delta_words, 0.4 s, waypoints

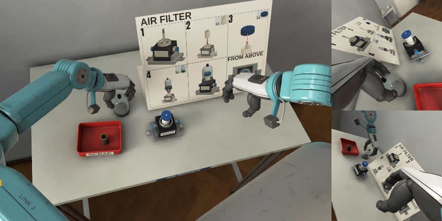R 214 602 372, 0 100 0, -61 0 79, 44, tips 15 17 124, 24 76 125, 6 76 125. L -108 736 462, 0 100 0, -79 0 -61, 43, tips 15 -16 124, 24 -74 125, 6 -74 126. Base. Camera 799, 4 86 50, 100 -5 0

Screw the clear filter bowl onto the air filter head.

R open 1t500500500i500500500m500501500 L up 9 ccw 4 close 18t501474494i499511498m500511496 B500500500
